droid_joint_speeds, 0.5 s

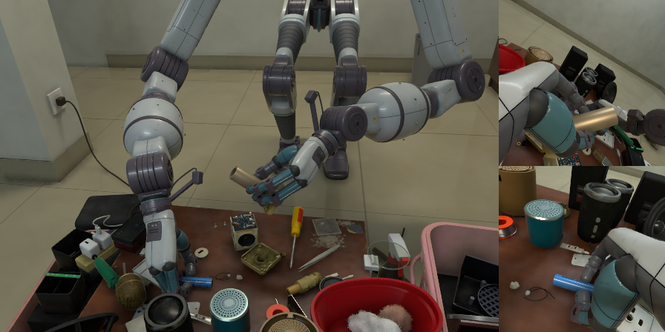R joints 69 30 -32 75 44 -43 22, 881 -220 1, -1 35 -94, 100 1 -1, 4, tips 24 39 133, 27 72 135, 9 54 92. L joints 57 26 -45 107 6 -28 95, 734 -95 167, 19 -88 -44, -98 -21 0, 24, tips 22 -34 153, 31 -80 154, 6 -78 154. Torso joints 91. Camera 1415 37 648, -83 -18 -53, -18 98 -4

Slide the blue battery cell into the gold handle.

[0.00, 0.00, 0.00, 0.00, 0.00, 0.00, 0.00, 1.00, 0.003, 0.034, -0.015, 0.007, -0.029, -0.017, 0.000, -0.001, -0.013, 0.00, 0.00, 0.00, 0.00, 0.00, 0.00, 0.00, 0.92, 0.000, 0.000, 0.000, 0.000, 0.000, 0.000, 0.000, 0.000, 0.000, 0.000]
